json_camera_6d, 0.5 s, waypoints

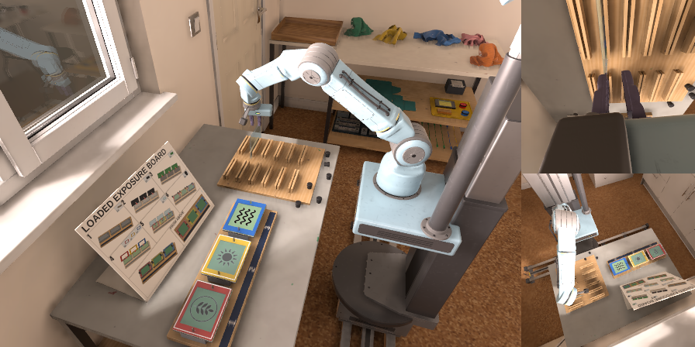R -28 -210 1404, 6 63 77, 99 8 -14, 18. Base. Camera 1665, -1 -76 -65
{"arm": {"position": [-0.028, -0.210, 1.404], "rotation": [0.146, -0.772, 0.619, 0.988, 0.077, -0.137], "gripper": 0.018}, "base": [0.000, 0.000, 0.000]}

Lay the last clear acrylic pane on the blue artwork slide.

{"arm": {"position": [-0.029, -0.219, 1.456], "rotation": [0.290, -0.627, 0.723, 0.957, 0.181, -0.227], "gripper": 0.018}, "base": [0.000, 0.001, 0.000]}
